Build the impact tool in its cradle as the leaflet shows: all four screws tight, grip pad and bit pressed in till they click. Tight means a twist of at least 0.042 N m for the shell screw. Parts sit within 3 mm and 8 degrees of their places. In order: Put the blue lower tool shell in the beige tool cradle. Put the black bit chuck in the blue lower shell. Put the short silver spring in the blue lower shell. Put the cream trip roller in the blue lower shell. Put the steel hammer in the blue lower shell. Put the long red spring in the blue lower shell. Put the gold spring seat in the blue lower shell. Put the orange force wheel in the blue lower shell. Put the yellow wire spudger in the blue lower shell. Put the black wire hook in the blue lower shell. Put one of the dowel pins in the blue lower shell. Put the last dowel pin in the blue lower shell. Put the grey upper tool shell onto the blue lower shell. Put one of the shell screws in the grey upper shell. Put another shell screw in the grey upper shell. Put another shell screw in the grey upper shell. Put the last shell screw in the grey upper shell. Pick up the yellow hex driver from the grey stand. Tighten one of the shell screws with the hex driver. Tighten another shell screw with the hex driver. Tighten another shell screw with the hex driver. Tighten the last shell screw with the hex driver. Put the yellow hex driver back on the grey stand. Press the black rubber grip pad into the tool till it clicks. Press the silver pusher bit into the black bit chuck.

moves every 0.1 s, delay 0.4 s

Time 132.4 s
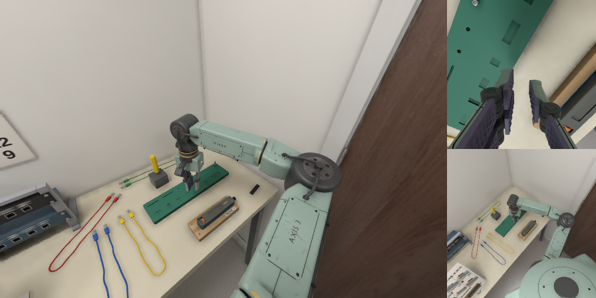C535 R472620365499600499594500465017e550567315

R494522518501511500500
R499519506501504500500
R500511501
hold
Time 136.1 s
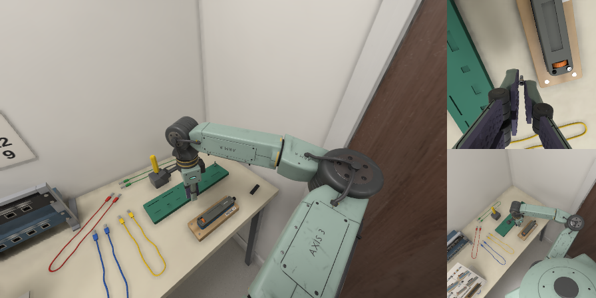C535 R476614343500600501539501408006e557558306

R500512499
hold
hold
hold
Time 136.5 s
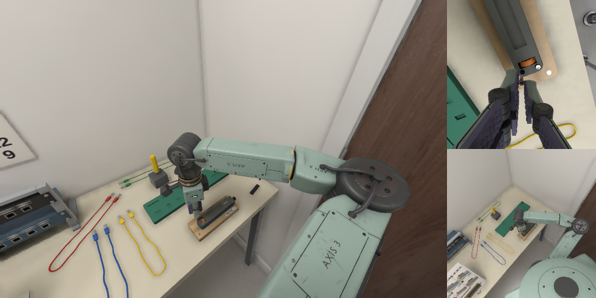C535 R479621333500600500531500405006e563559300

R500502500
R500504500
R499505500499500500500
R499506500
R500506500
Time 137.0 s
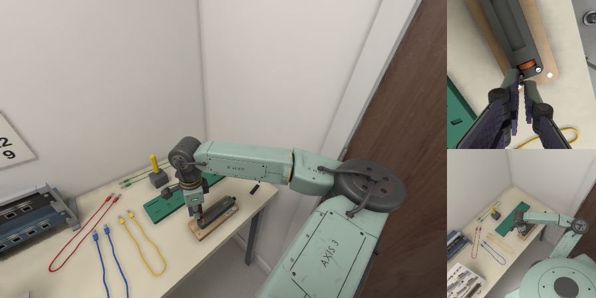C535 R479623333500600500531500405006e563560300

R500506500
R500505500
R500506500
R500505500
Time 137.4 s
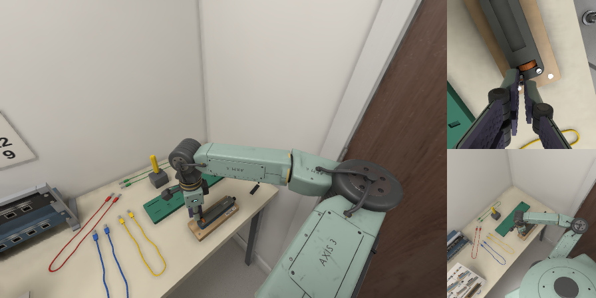C535 R479625333500600499531499405006e563561301

hold
hold
hold
hold
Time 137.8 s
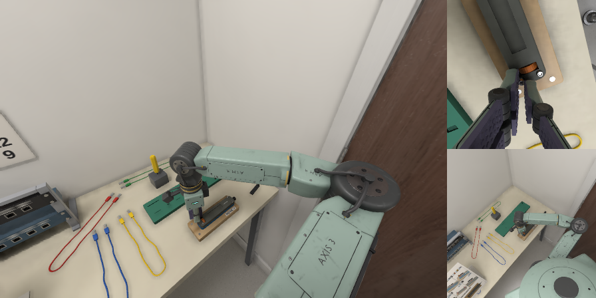C535 R479628333500600499531499405006e563562301

hold
R500500500500500500514
R500500500500500500505
hold
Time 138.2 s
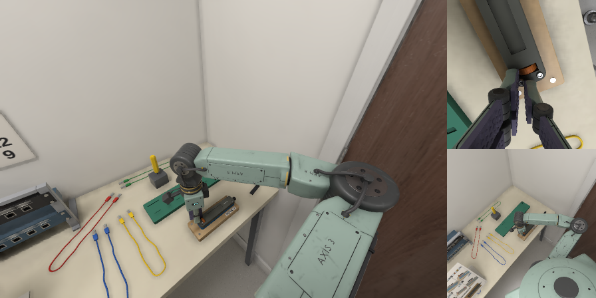C535 R479628333500600499531499405006e563562301

hold
hold
R500491500
R500477500
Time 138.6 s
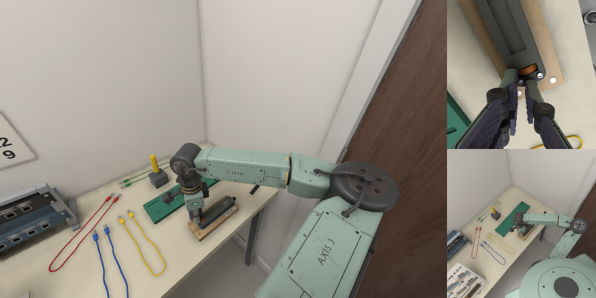C535 R479628333500600499531499405011e563562301

R496464504500499500500
R490457511500498500525
R480459521500496500500
R471467529500493500500
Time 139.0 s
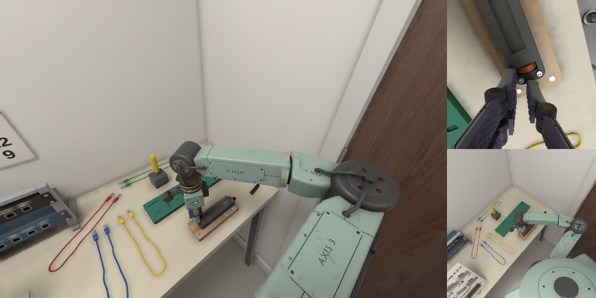C535 R479626333500600499531499405011e563562301

R466474535500492500500
R465478537500492500500
R465480537500492500500
R464481538501492500500
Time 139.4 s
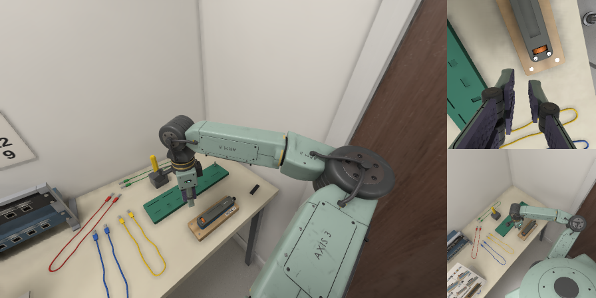C535 R473609340500600499535500406019e558555304

R464485538501492500500
R463487539501492500500
R463491539501492500500
R462493540502492501500
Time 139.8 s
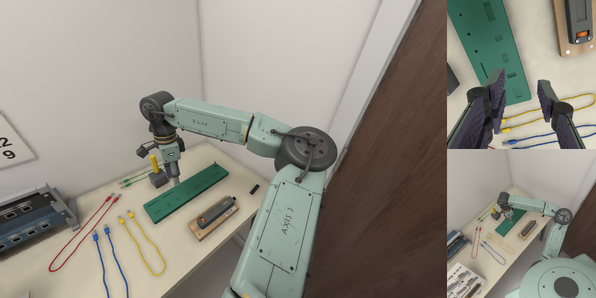C535 R459600355500600498546499411036e541551316

R461496541502491501500
R463499540502491500500
R470505533502493500500
R479511522502496500500
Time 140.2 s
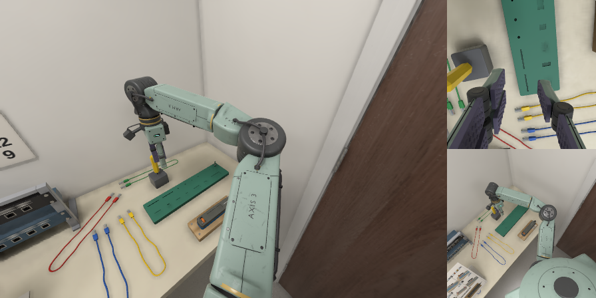C535 R441594374500600499557499418036e515551327

R490510512501498500500
R497505505
hold
R500501500501500500500
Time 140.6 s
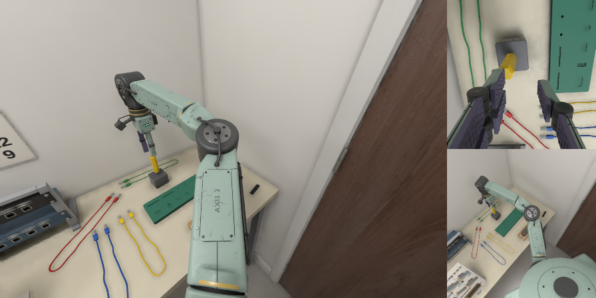C535 R429594386500600499565499424036e499553330

hold
R500501501500503500500
R500501501500508500500
R499502502500512500500
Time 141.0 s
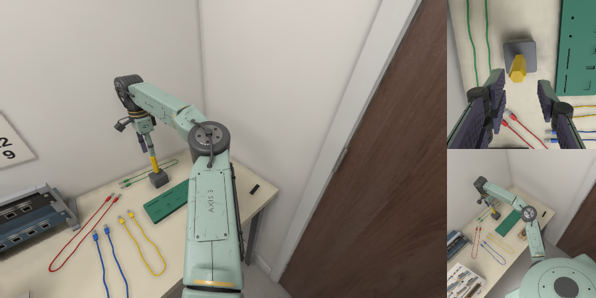C535 R428596388500600499566500425036e494555331

R499503502499516499500
R499504502499518499500
R500505502499518499500
R500507502500517499500
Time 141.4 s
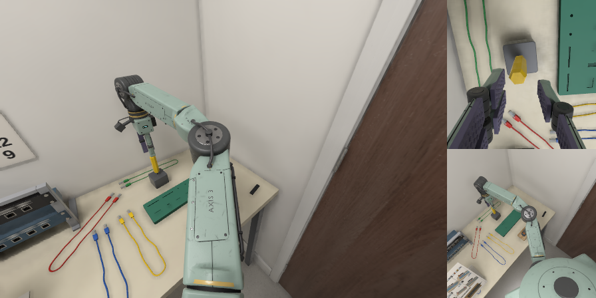C535 R428597389500600500558500418036e494555331

R500510502500515500500
R500519501500509500500
R501527501
R500528500
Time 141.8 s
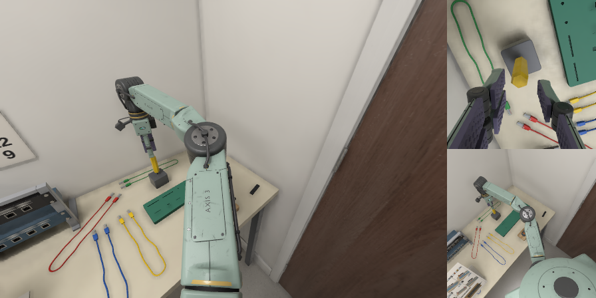C535 R427599390501600498535498406036e492556331

R500523500
R500515499500500500500
hold
hold
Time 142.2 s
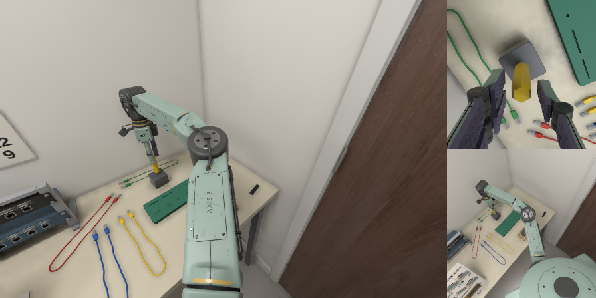C535 R427607390501600498527498404036e493559332

R500500500500500500464
hold
R500500500
hold
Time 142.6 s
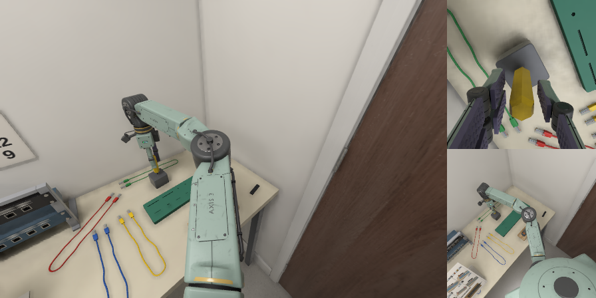C535 R427613390501600498527498404036e495562332

hold
hold
hold
hold
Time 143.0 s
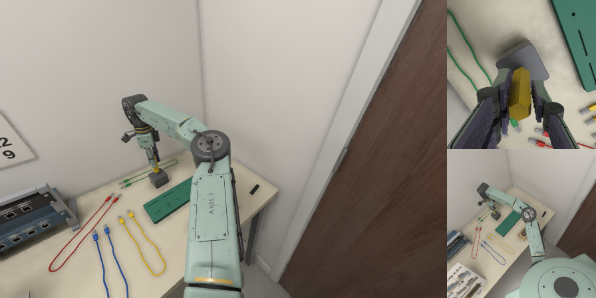C535 R427613390501600498527497404022e495562332

R500487500
R500472501
R500458501
R504452499500497500500
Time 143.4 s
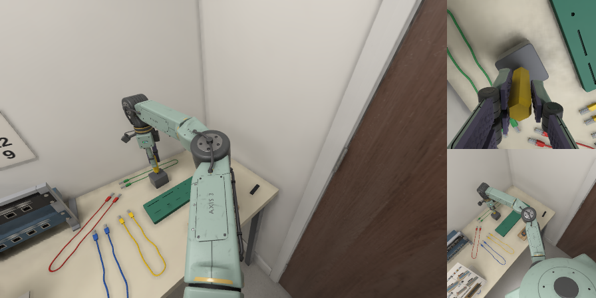C535 R427613390501600498527497404021e495562333

R519461493500487500500
R535477486500477500500
R547491482500471501500
R549499480499468501500
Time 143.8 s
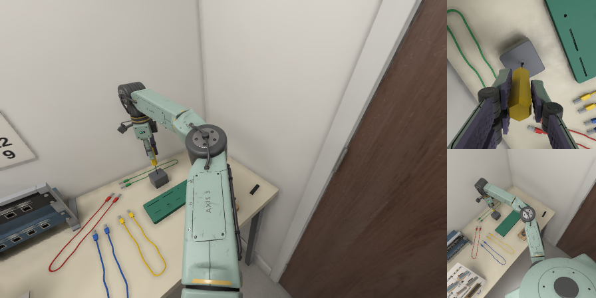C535 R428600390501600498527498404021e492558331

R551503479499466500500
R550503479499467500500
R551503480499467500500
R551503480499467500500
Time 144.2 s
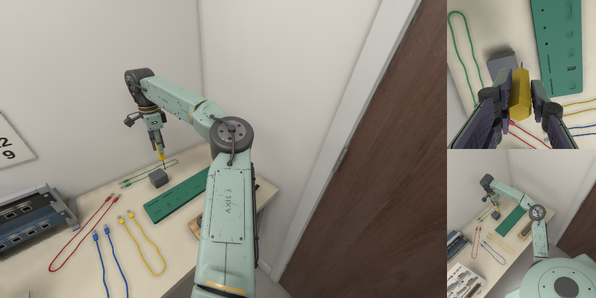C535 R442591384501600500558499419020e506552329

R550503479499467500500
R551504479499467500500e545505475
R552504479499467500500e544498469
R551503479499467500500e541503469
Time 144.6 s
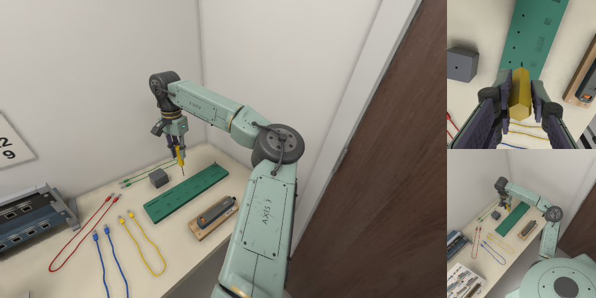C535 R464592375501600500589499455020e530553323

R549502480499467500500e537502467
R548504481499468500500e535501464
R542510483500473500500e530507469
R531515487500480500500
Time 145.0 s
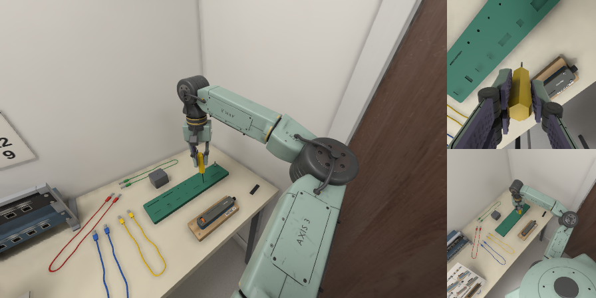C535 R487594365500600500600500507020e554556308

R518519493499488500500
R506518497
R500511499
R500504500
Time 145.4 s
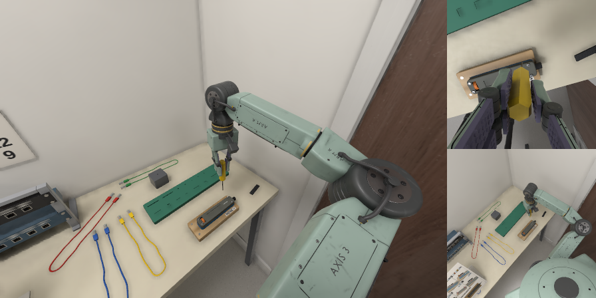C535 R503596358500600501591500542020e564557298

hold
hold
R500501501500502500500
R501503501500505500500
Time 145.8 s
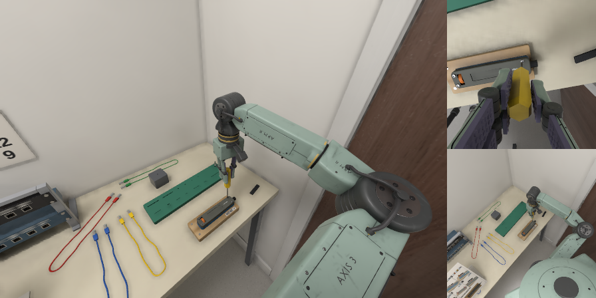C535 R506602357500600500587500548020e568562294

R501504500500511500500
R500504500500519500500
R500503500500534499500
R500502500500548499500
R501502500500556500500
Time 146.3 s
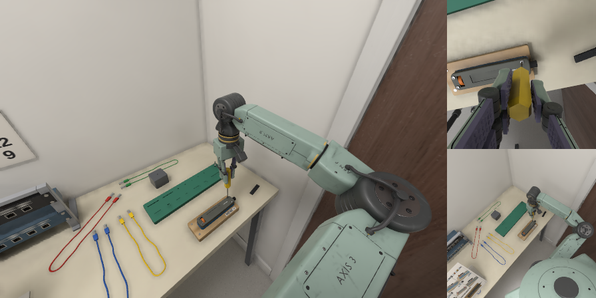C535 R506603357500600500590500544020e568562294

R501501500500556500500e498481492
R501501500500556500500
R500501500500555499500
R500501500500556499500e499494498
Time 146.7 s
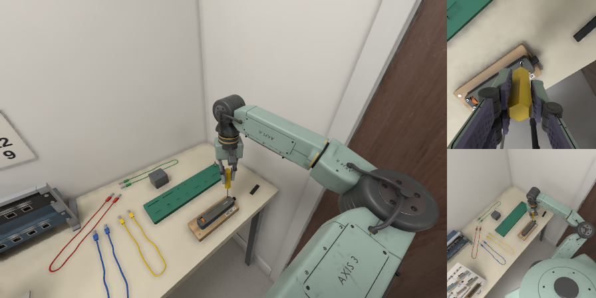C535 R506604357500600500600500500020e568559293

R501501500500556500500
R501501500500556500500e500500500
R501501500500556500500e500501500
R500501500500557499500e501504501
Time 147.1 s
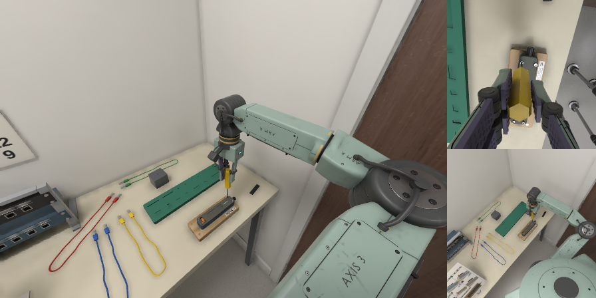C535 R506604357500600500560500420020e567551290

R500501500500556500500e501502500
R500501500500557500500e500497499
R500501500500557500500e500500500
R500501500500556500500
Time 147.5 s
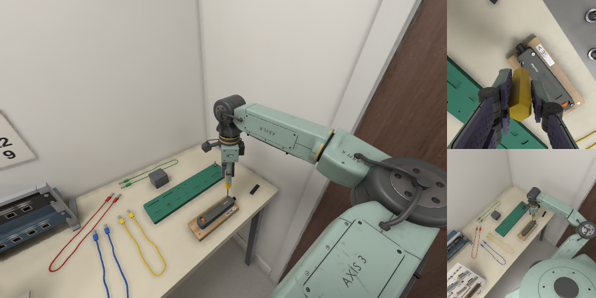C535 R507604357500600500493500400020e567551290

R500501500500556500500e500502501
R500501500500557500500e500500500
R499501500500555500500e501505502
R500501500500557500500e500500500
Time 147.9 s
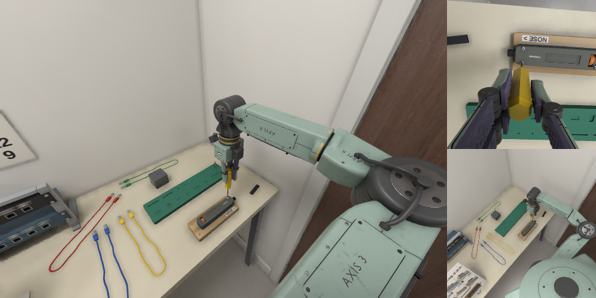C535 R507604357500600500417500445020e567550290

R499501500500557500500e500501501
R500501500500556500500e500500500
R499501500500555500500e500503502
R500501500500557500500e500502501
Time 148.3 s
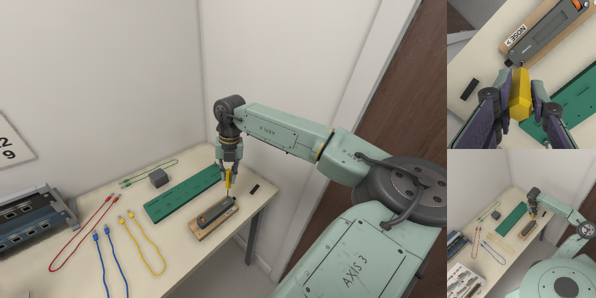C535 R507604357500600500401500514020e567551290

R500501500500556500500e499498500
R500501501500557500500e500500500
R500501501500553500500
R500501501500534500500e499496499
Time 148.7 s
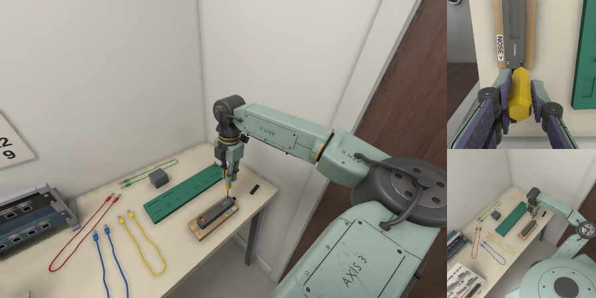C535 R506604357500600500443500582020e567551290

R500501500500512500500
hold
hold
R500497500
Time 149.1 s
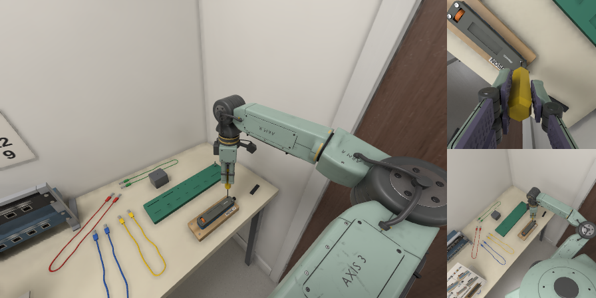C535 R506604357500600500526500597020e566550290

R500493500500497500500
R500494500500495500500
R500497500500490499500
R500500500500473499500
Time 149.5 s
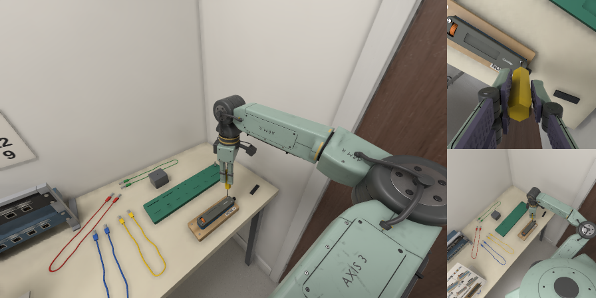C535 R506604357500600500530500595020e566550290

R499500500500455500500
R500500500500445501500
R500500500500444500500
R500500500500443500500
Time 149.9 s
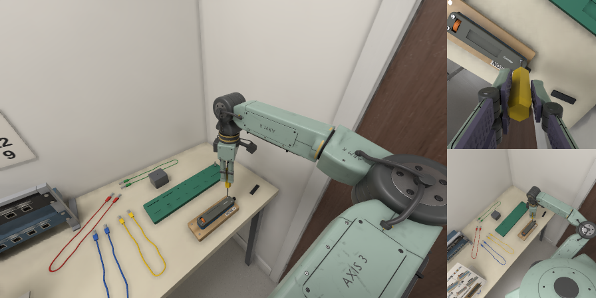C535 R506602357500600500519500598020e566551290

R500500500500444500500e501507502
R501500500500442500500
R501500500500442500500e501504501
R500501500500443500500e500498499
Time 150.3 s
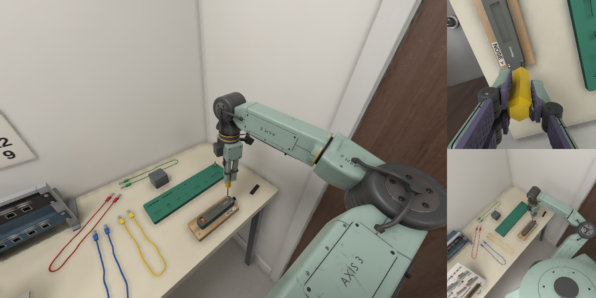C535 R506602357500600500444500583020e568558293

R500501500500443500500
R500500500500444500500e500497498
R500500501500443500500
R501499500500443500500e501502500
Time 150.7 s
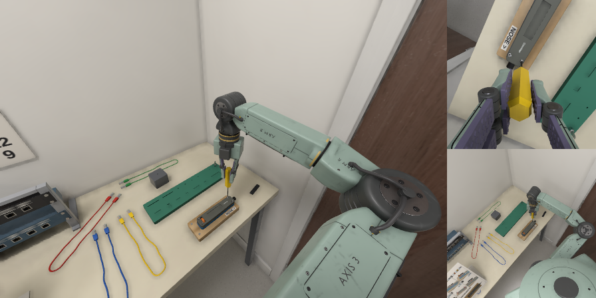C535 R506602357500600500401500514020e568559293

R500500500500444500500e500497499
R500500500500442500500
R500500500500443500500e500498499
R500501501500443500500e500499499
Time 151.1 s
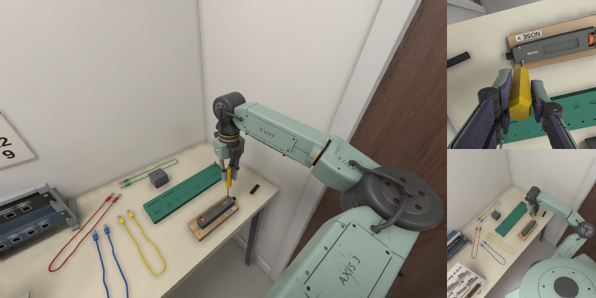C535 R506602357500600500422500437020e568560294

R500500500500442500500e500500500
R499500500500443500500e500499500
R500500501500442500500
R500500500500443500500e500498499
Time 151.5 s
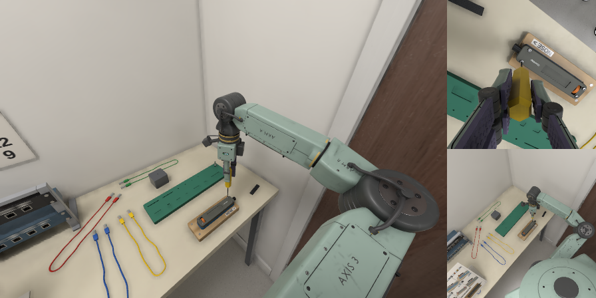C535 R507602357500600500494500400020e568559293

R500500500500443500500e500498499
R500500500500443500500e500500500
R499500500500442500500e500500500
R499500500500444500500
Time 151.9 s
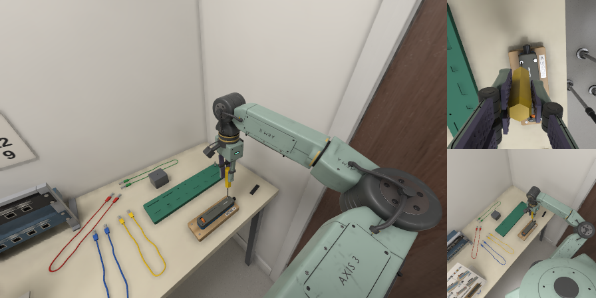C535 R506602357500600500562500422020e568560294

R500500500500448500500e500509504
R500500500500465500500
R500500500
hold
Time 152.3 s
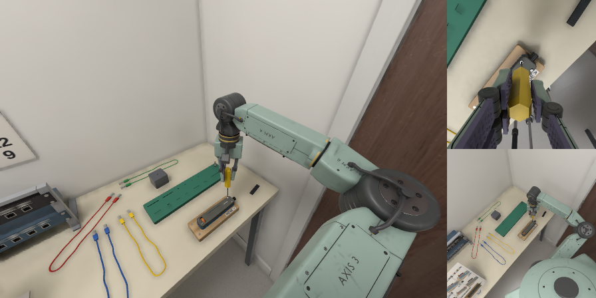C535 R506602357500600500600500494020e568559293

R500500500500500500500
hold
hold
R500501500500502500500
